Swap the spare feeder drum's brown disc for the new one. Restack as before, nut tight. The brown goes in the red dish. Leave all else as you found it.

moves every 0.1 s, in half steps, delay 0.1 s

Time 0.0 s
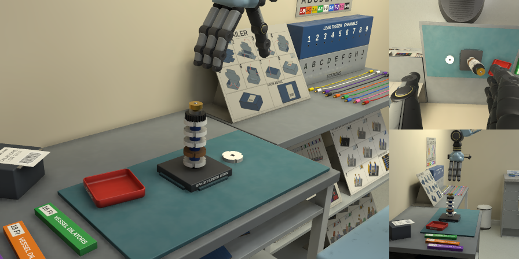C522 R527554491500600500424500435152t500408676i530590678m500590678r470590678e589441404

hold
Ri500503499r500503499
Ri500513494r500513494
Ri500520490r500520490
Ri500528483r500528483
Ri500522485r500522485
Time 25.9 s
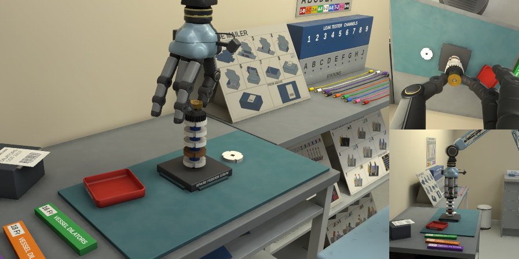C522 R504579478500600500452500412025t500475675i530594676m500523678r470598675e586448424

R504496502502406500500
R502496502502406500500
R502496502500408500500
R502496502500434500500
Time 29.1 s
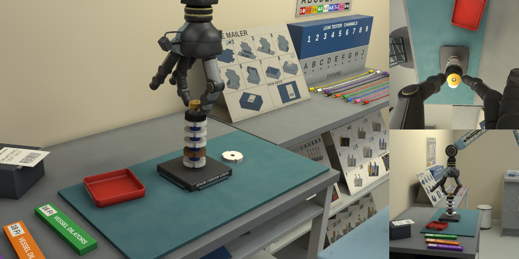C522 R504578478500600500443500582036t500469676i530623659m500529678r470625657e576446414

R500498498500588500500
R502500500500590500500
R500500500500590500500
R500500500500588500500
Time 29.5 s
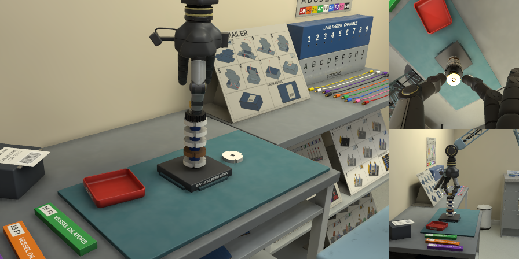C522 R504578478500600500505500600036t500469676i530623659m500529678r470625657e574446411

R500500500500588500500
R500500500500588500500
R500500500500588500500
R500500500500590500500
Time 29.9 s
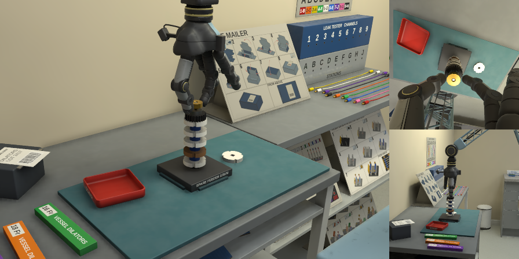C522 R504578478500600500570500571036t500469676i530623659m500529678r470625657e571446408

R500500500500590500500
R500500500500588500500
R500500500498588500500
R500500500498588500500e492502495
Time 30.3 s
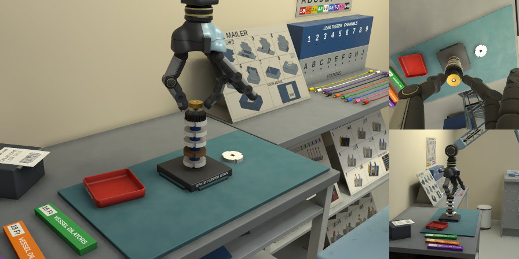C522 R504578478500600500598500521036t500469676i530623659m500529678r470625657e569446406

R500500500500586500500
R500500500500560498500
hold
R500500502500504500500
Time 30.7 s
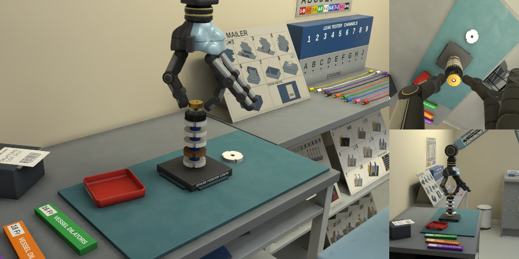C522 R504578478500600500596500470036t500469676i530623659m500529678r470625657e567446404

R500500500
Rt500501500i500502498m500499500
Rt500504500m500496500
R500502500t500508500m500492500
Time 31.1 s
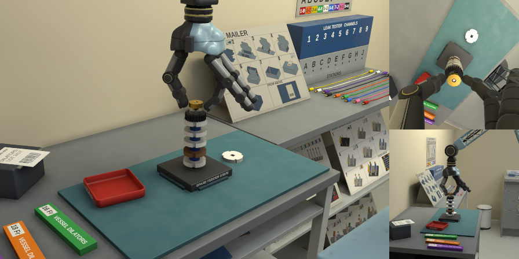C522 R504578478500600500595500470034t500470676i530622659m500528678r470625657e567446404

Rt500510500m500490500
Rt500503499i500502498m500495498r500499501
Rt500510496i500499501m500484494r500496503
R502502500500498500500t500516493i500495504m500474488r500492506
R500500500500470500500t500518493i500492506m500473488r500493506
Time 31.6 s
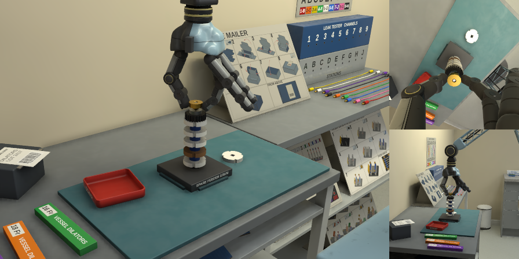C522 R504578478500600500596500470027t500474676i530621660m500524678r470623658e567446404

R500500500500434500500t500519493i500492506m500472488r500492506
R502500500500414500500i500492506r500492506
R502498500500410500500i500492505r500492506
R502498500500410500500i500493505r500492505
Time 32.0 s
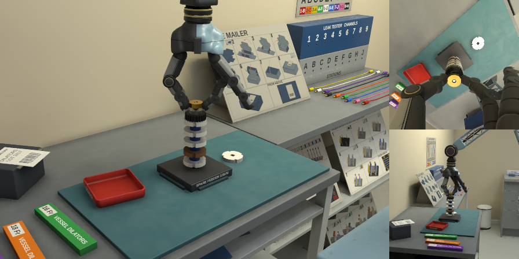C522 R504579478500600500598500517025t500475675i530611668m500523677r470612667e569446406

R502498500500408500500r500492505
R502498500500408500500i500496502
R502498500500410502500i500501499r500494503
R502498500500410502500
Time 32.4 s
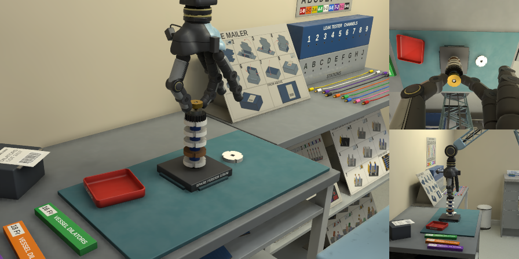C522 R504579478501600500572500569025t500475675i530605672m500523677r470605672e570446408

R502498500500410500500i500498501r500495502
R502498500502410500500m500473489r500495502
R502498502500410500500r500495502
R504498502500410500500i500497502r500496502
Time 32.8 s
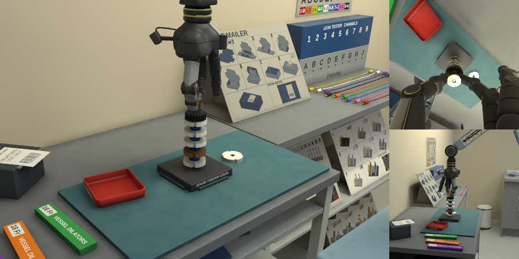C522 R504579478500600500514500599025t500475675i530604672m500523677r470598675e573446410

R502498502500410500500e518500518
R502498502500408500500
R502498502500408500500i500500499
R502498502500410500500
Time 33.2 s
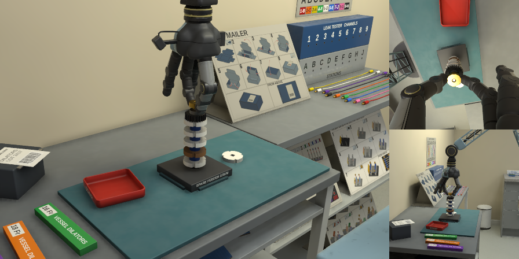C522 R504579478500600500450500586025t500475675i530601674m500523677r470595676e576446413

R502498502500410500500i500500499
R502498502500410500500i500496502
R502498502500410500500i500494503
R502498502500410500500
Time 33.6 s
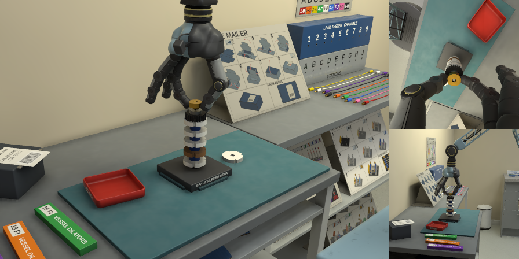C522 R504579478500600500407500537025t500475675i530600674m500523677r470594676e578446416

R502498502500410500500
R502498502500410500500
R502498502500408500500
R502498502500408500500
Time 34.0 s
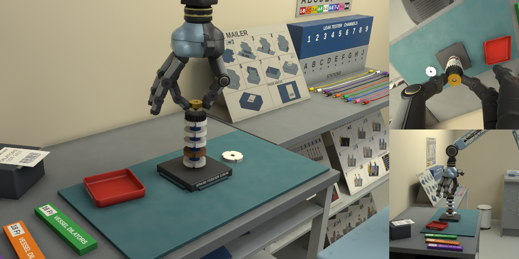C522 R504579478500600500404500472025t500475675i530595676m500523678r470594676e581447419

R502496502500410500500
R502496502500410500500
R502498502502410500500
R502496500502408500500e522506522
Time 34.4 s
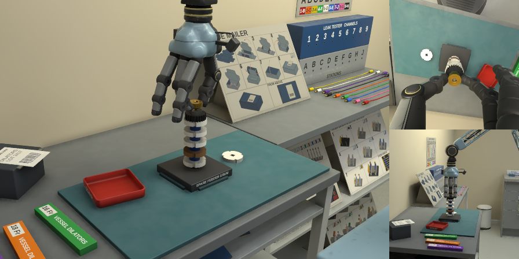C522 R504579478500600500442500418025t500476675i530595676m500524678r470594676e584448422

R502496502500406500500
R502498502500406500500
R502496502502406500500
R504496502502426500500
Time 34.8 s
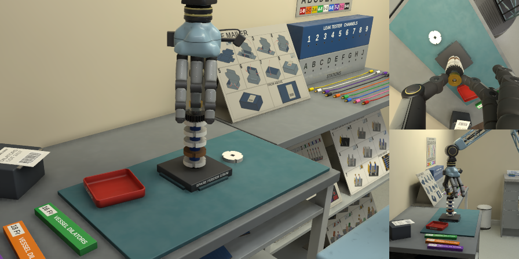C522 R504579478500600500516500401025t500476675i530595676m500524678r470594676e590450429

R504496502500462500500
hold
hold
Rt500513495m500478491
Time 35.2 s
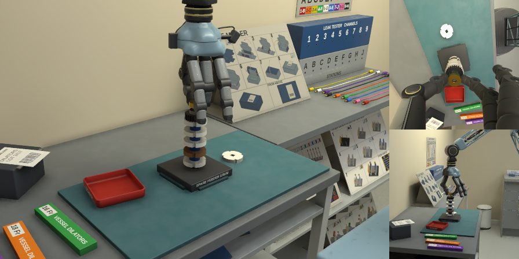C522 R504579478500600500541500409025t500476675i530595676m500524678r470594676e591450430

Rt500504499m500492498
Rt500499500m500500501
R502496502500506500500m500501500
R500496500500512500500t500499500
R500498500500524500500m500500499
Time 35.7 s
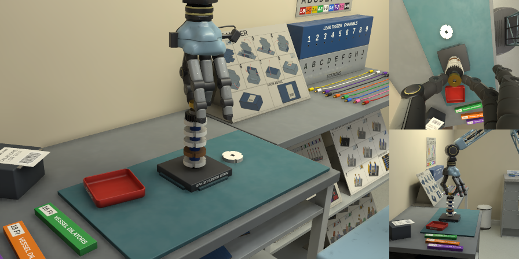C522 R504578478500600500537500407029t500474676i530595676m500526679r470594676e591450430

R500500498500550500500t500497499m500502499
R500500500500578500500t500496499
R498500500500590500500t500497500
R500500500500592500500t500499500
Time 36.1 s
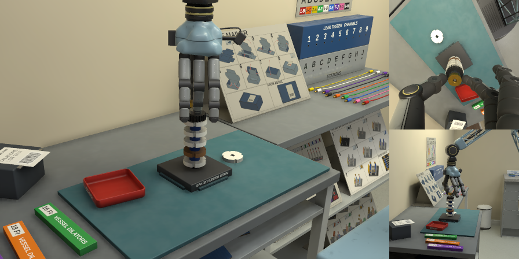C522 R504578478500600500488500401034t500471675i530595676m500528678r470594676e588449425

R500500500500592500500t500499500i500507497r500507497
R500498500500592500500t500499500i500515492r500516492
R500500500500592500500i500516491r500516491
R500500500500592500500i500514491r500514491
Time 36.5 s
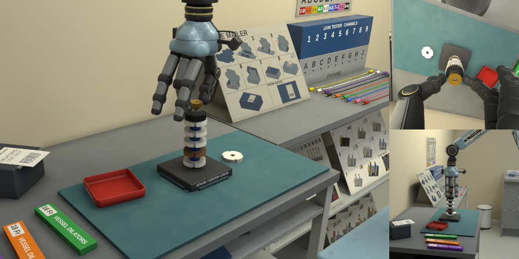C522 R504578478500600500429500430035t500470675i530608670m500528678r470608670e584447421

R500498500500592500500i500513490r500512491
R500498500498592500500i500511491r500512491
R500500500498590500500t500499501i500509493r500509493
R500500498500588500500r500506495
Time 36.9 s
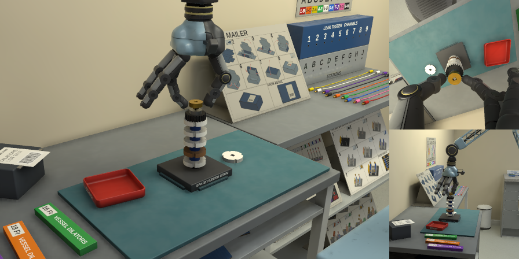C522 R504578478500600500400500490035t500470675i530622659m500528678r470622659e581446417

R500500498500588500500i500503498
R500500498500588500500
R500500502500588500500r500501499
R500498500500588500500i500501499
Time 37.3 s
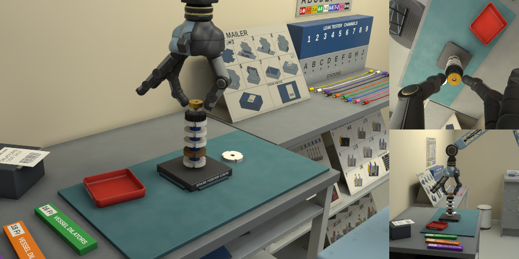C522 R504578478500600500411500545036t500469676i530624658m500528678r470624658e578446415

R500498498500588500500
R500500498500588500500
R500500500498588500500i500502498r500502498
R500500500498588500500
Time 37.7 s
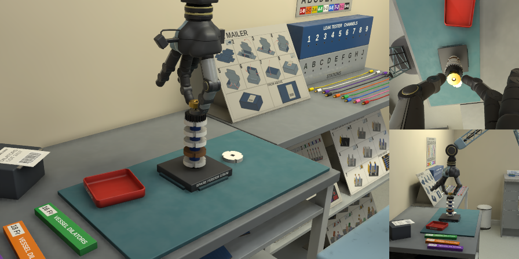C522 R504578478500600500464500593036t500469676i530623658m500528678r470623658e575446412

R500500500500588500500
R500500500500588500500e495500493
R500500500500588500500
R502500500500588500500
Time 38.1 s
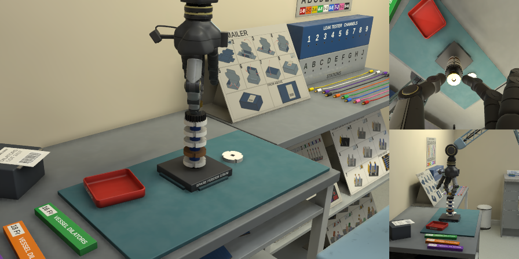C522 R504578478500600500520500598036t500469676i530623659m500528678r470623659e574446410

R500500498500588500500
R500498500500588500500
R500500502500588500500
R500500500500588500500
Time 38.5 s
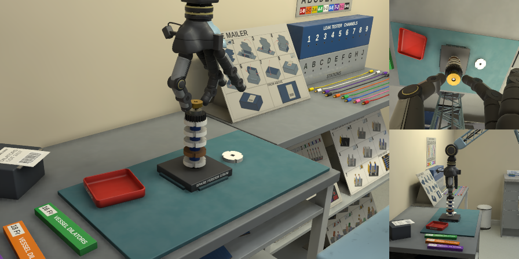C522 R504577478499600500581500559036t500469676i530623659m500528678r470623659e571445407

R500500498500588498500
R500498500500588498500
R500500500500588500500
R500500500500584500500
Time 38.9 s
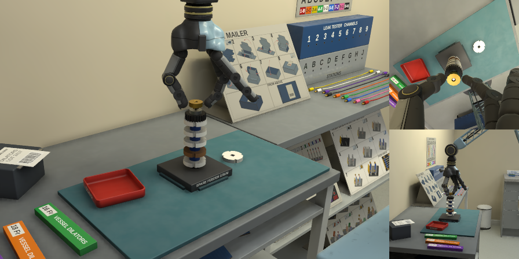C522 R504577478500600500600500498036t500469676i530623659m500528678r470623659e568446405

R500500500500556500500
R498500500500522500500
R500500500
hold
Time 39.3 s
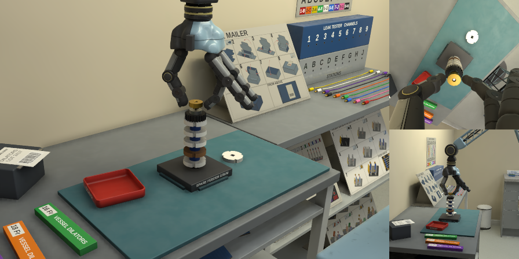C522 R504577478500600500596500473036t500469676i530623659m500528678r470623659e567446404

R500500500t500502500i500502498r500502498
R500502500t500506500m500496501
R500504500t500509500m500493501
Rt500506500m500490500
Rt500500499m500494500
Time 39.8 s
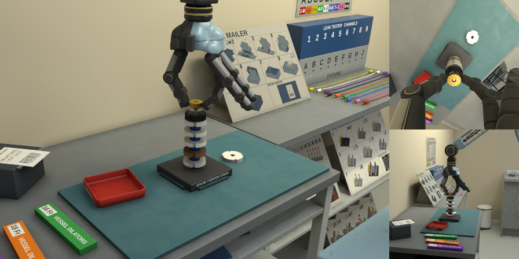C522 R504578478500600500596500474028t500473677i530622660m500525679r470622659e567446404

Rt500507497i500502498m500490496r500501499
R500502500500496500500t500515494i500498501m500480491r500498502
R500500500500468500500t500522492i500494505m500471487r500494505
R500500500500432500500i500493506r500492506
R502498500500414500500t500520493i500494504r500492506
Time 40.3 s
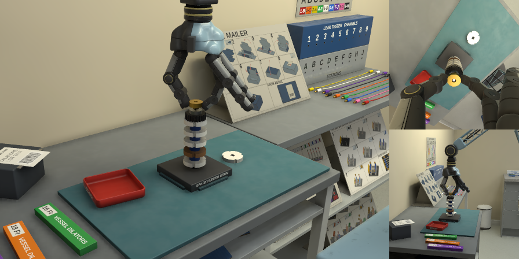C522 R504578478500600500599500489025t500475675i530615665m500523678r470617663e568446405

R502498500500410500500t500519493i500495504r500494504
R502498500500410500500i500495503r500498501
R502498500500410500500i500494504
R502498500500410500500
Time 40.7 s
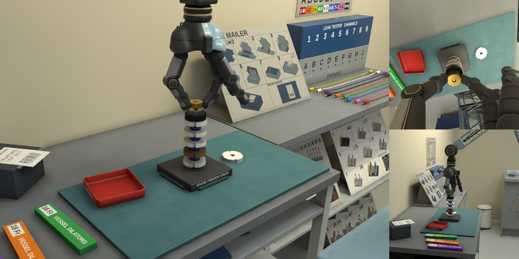C522 R504578478500600500589500545025t500475675i530610669m500523678r470606672e569446407

R502498500500410502500i500495503r500504498
R502498502500410502500e519500516
R502498502500410500500
R502498502500410500500
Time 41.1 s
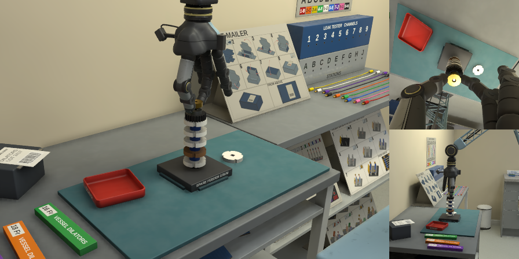C522 R504578478500600500542500591025t500475675i530604673m500523678r470606671e572446409

R502498502500410500500i500498501r500499500
R502498502500410500500
R502498502500410500500i500498501r500497501
R502498502500410500500i500498501r500495503
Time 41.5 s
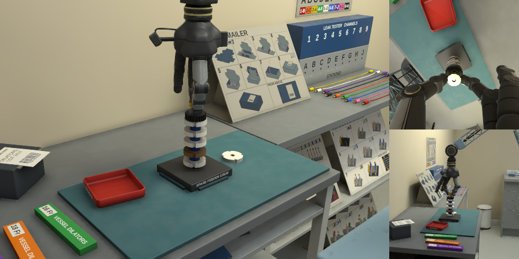C522 R504578478500600500477500597025t500475675i530602673m500523678r470606671e575446412

R502498502500410500500r500494503
R502498502500410500500i500498501r500494503
R502496502500410500500
R502496502500410500500r500496502
